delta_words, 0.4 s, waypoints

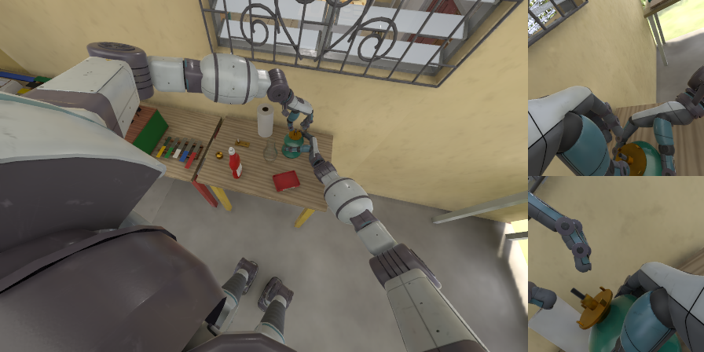R 159 751 596, -81 26 52, 54 1 84, 99, tips 21 -9 153, 29 111 155, 6 109 155. L 160 636 589, 0 100 0, -95 0 -32, 40, tips 21 -28 153, 34 -88 154, 9 -89 154. Base. Camera 835, 0 89 45, 100 0 0

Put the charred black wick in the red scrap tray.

R right 1 away 1 tipaway 0 close 15t502534504i499470498m500486499 L left 3 down 24 away 1 tipright 1 close 18t500491500i500510500m500509500
